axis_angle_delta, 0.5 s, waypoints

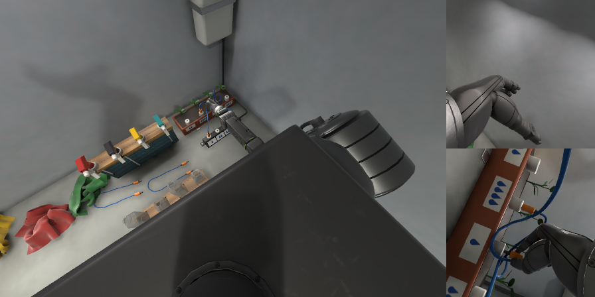R 620 -319 124, 69 -62 -37, 69 72 9, 4, tips 13 26 104, 13 47 106, 5 38 52, -8 37 47, -18 35 43. L 435 281 710, 77 -56 -31, -60 -80 -3, 81, tips 13 10 103, 18 -89 104, 3 -89 105, -11 -90 102, -24 -88 86. Base. Head -34 66. Camera 102 -32 783, 34 -23 -91, -56 -83 0

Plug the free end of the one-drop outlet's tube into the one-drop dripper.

right position: -0.1 0.1 -0.4; gripper: 0.0; thumb: 0.1 1.4 -0.4; index: 0.2 -1.4 -0.5; middle: 0.0 0.0 0.0; ring: 0.0 -0.1 0.0; little: 0.0 0.0 0.0
left position: 0.0 0.0 0.0
base: 0.0 0.0 0.0
